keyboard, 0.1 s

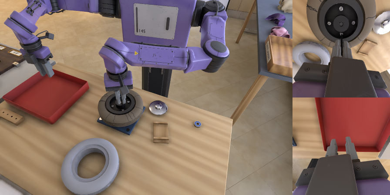R -429 466 573, 0 100 0, -98 0 21, 25. L -90 484 437, 0 100 1, 99 0 16, 8. Base. Camera 637, 1 73 68, 100 -2 0

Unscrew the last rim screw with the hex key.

L> w1 e13 x8
